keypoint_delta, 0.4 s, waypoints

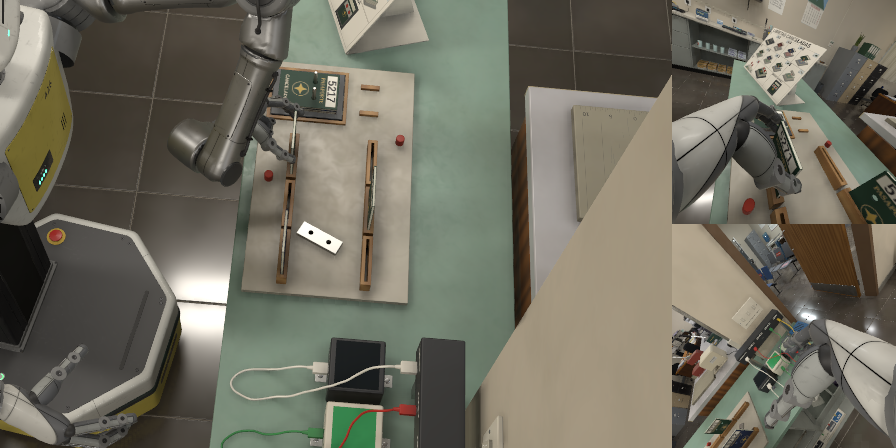R -235 1426 466, 69 37 63, 57 26 -78, 104, tips 9 -10 133, 25 112 135, 7 113 135, -11 113 131. L 35 1681 1065, 81 59 -5, -6 -1 -100, 86, tips 10 -1 134, 26 -102 136, 7 -103 135, -11 -43 71. Base. Camera 1799, 6 89 46, 100 -7 0

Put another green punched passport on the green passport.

R500500500 L500496500501500516499500482t501486500i499506501m500507500r500500495 B500500500
